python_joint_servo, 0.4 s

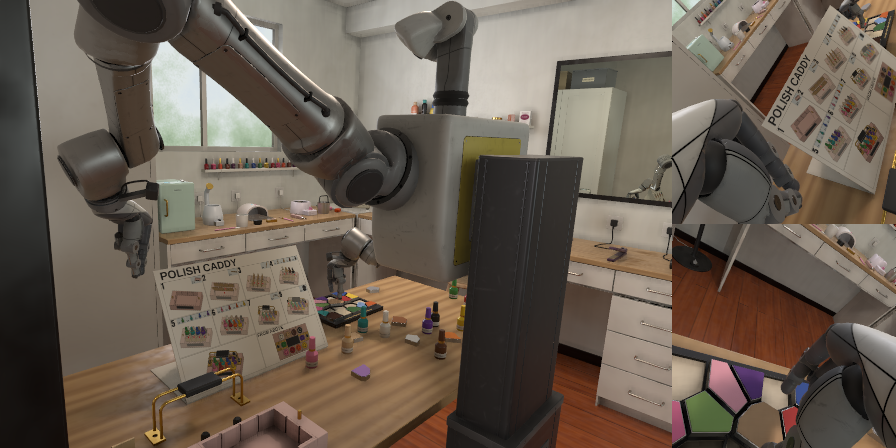R joints 65 56 -111 105 17 -60 126, 624 -289 56, 3 -1 -100, 92 -39 3, 33, tips 13 17 134, 16 84 136, 7 47 80, -11 43 71. L joints 32 125 -53 134 133 -22 -40, 406 453 330, 2 -2 -100, -75 66 -3, 0, tips 17 -41 133, 20 -54 135, 7 -47 74, -11 -44 65. Torso joints 843. Base. Camera -406 760 579, 69 -70 -19, -71 -71 3
right.servo_j([1.129, 0.986, -1.939, 1.830, 0.304, -1.052, 2.206])
right.gripper.move(0.033)
right.move_thumb(0.013, 0.017, 0.134)
right.move_index(0.016, 0.084, 0.136)
right.move_middle(0.007, 0.047, 0.080)
right.move_ring(-0.011, 0.043, 0.071)
left.servo_j([0.564, 2.182, -0.927, 2.343, 2.324, -0.391, -0.704])
left.gripper.move(0.000)
left.move_thumb(0.017, -0.041, 0.133)
left.move_index(0.020, -0.054, 0.135)
left.move_middle(0.007, -0.047, 0.074)
left.move_ring(-0.011, -0.044, 0.065)
torso.move(0.843)
base.move(0.000, 0.000, 0.000)

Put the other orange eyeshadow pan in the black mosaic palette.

right.servo_j([1.193, 1.204, -2.009, 1.974, 0.085, -0.731, 1.953])
right.move_thumb(0.013, 0.016, 0.134)
right.move_index(0.016, 0.085, 0.136)
right.move_middle(0.007, 0.047, 0.081)
left.servo_j([0.557, 2.178, -0.927, 2.344, 2.316, -0.385, -0.701])
left.move_thumb(0.018, -0.045, 0.133)
left.move_index(0.019, -0.056, 0.135)
torso.move(0.846)
